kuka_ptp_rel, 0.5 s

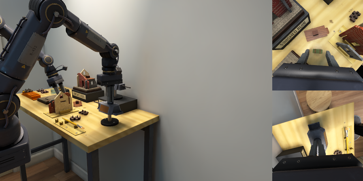R joints -6 28 -7 89 -19 64 -72, 498 -249 123, 0 0 -100, -99 17 0, 5. L joints 11 26 8 108 -9 33 -50, 485 195 63, 24 -29 -93, -77 -63 0, 57. Torso joints 467. Base. Camera -90 -959 389, 71 66 -24, 68 -73 1

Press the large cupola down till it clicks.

R: PTP_REL {A1 0.42, A2 1.02, A3 -0.04, A4 0.30, A5 -0.08, A6 -1.32, A7 0.04}
R: GRIP(7.4)
L: PTP_REL {A1 -0.09, A2 0.12, A3 -0.02, A4 -0.31, A5 -0.01, A6 0.27, A7 0.08}
SET_torso({t1 -1.1})
